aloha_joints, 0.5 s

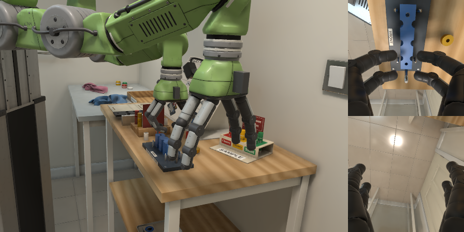R joints 18 2 73 35 124 143 62, 538 -345 169, 0 0 -100, 73 69 0, 126, tips 18 -74 147, 18 74 147, -18 74 147, -18 -74 147. L joints -34 -22 79 47 133 130 18, 415 -32 88, 0 0 -100, 86 50 0, 27, tips 18 22 130, 18 -21 130, -18 -21 130, -18 21 130. Torso joints 818. Base. Camera 525 -807 346, -12 96 -26, 99 14 4
[-0.601, -0.387, 1.370, 0.819, 2.326, 2.261, 0.311, 0.21, 0.018, 0.022, 0.130, 0.018, -0.021, 0.130, -0.018, -0.021, 0.130, -0.018, 0.021, 0.130, 0.313, 0.041, 1.276, 0.611, 2.164, 2.496, 1.090, 1.00, 0.018, -0.074, 0.147, 0.018, 0.074, 0.147, -0.018, 0.074, 0.147, -0.018, -0.074, 0.147, 0.818, 0.000, 0.000, 0.000]

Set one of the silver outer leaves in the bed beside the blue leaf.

[-0.601, -0.384, 1.369, 0.817, 2.326, 2.261, 0.312, 0.23, 0.018, 0.023, 0.130, 0.018, -0.023, 0.131, -0.018, -0.023, 0.131, -0.018, 0.023, 0.131, 0.313, 0.043, 1.273, 0.611, 2.165, 2.495, 1.091, 1.00, 0.018, -0.074, 0.147, 0.018, 0.074, 0.147, -0.018, 0.074, 0.147, -0.018, -0.074, 0.147, 0.818, -0.068, 0.057, 0.009]
